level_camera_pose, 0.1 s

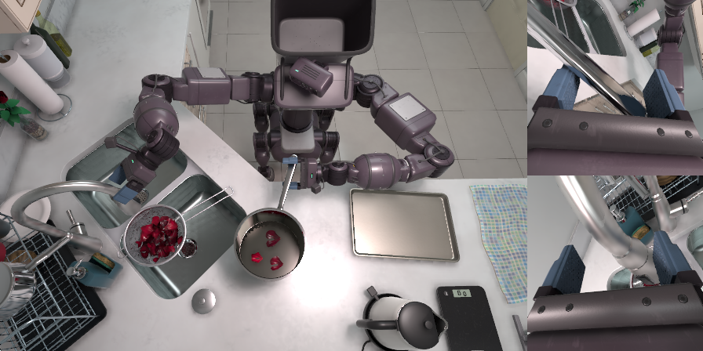R -395 776 310, -71 34 -61, -48 40 78, 82. L 82 941 433, -100 6 3, -2 -69 73, 77. Camera 2044, 1 91 41, 100 -1 0
R401694327429534439452540578082 L521735358400506503498431573077

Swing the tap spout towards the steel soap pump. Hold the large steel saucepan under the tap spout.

R405694337429535439454543578078 L512735360401505511506435576074
